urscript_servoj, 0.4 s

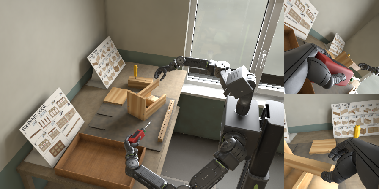R joints 108 76 -114 70 134 -40 11, 596 -479 1026, 26 66 -71, 93 -37 0, 36, tips 13 15 105, 18 63 105, 3 64 105, -11 64 102, -23 66 92. L joints 44 43 -40 79 142 -51 7, 575 135 1011, -30 -95 1, -95 30 -1, 34, tips 23 -16 104, 16 -64 105, 3 -60 105, -10 -56 102, -23 -59 92. Torso joints 681. Base. Camera 237 1231 2134, 22 -78 -58, -96 -28 2
servoj([1.8876, 1.3254, -1.9820, 1.2171, 2.3454, -0.7050, 0.1850]) # right
rq_move(141) # right
set_thumb([0.013, 0.015, 0.105]) # right
set_index([0.018, 0.063, 0.105]) # right
set_middle([0.003, 0.064, 0.105]) # right
set_ring([-0.011, 0.064, 0.102]) # right
set_little([-0.023, 0.066, 0.092]) # right
servoj([0.7633, 0.7543, -0.7042, 1.3796, 2.4784, -0.8910, 0.1213]) # left
rq_move(149) # left
set_thumb([0.023, -0.016, 0.104]) # left
set_index([0.016, -0.064, 0.105]) # left
set_middle([0.003, -0.060, 0.105]) # left
set_ring([-0.010, -0.056, 0.102]) # left
set_little([-0.023, -0.059, 0.092]) # left
set_torso([0.681])
set_base([0.000, 0.000, 0.0000])

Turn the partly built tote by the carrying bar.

servoj([1.8715, 1.3235, -1.9832, 1.2369, 2.3460, -0.6758, 0.1906]) # right
set_thumb([0.012, 0.015, 0.105]) # right
set_middle([0.003, 0.063, 0.105]) # right
set_ring([-0.010, 0.065, 0.102]) # right
set_little([-0.023, 0.066, 0.091]) # right
servoj([0.7635, 0.7544, -0.7041, 1.3803, 2.4790, -0.8907, 0.1223]) # left
rq_move(195) # left
set_thumb([0.021, -0.061, 0.081]) # left
set_index([0.017, -0.038, 0.097]) # left
set_middle([0.004, -0.044, 0.099]) # left
set_ring([-0.010, -0.050, 0.100]) # left
